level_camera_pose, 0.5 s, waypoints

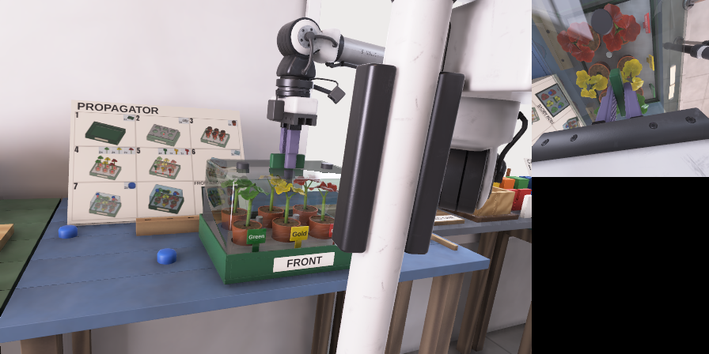R 51 112 677, 0 100 -1, 37 -1 -93, 14. Base. Camera 301, 2 21 98, 100 -8 0
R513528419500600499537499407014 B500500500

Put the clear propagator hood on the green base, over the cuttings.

R513530419500600500537500407030
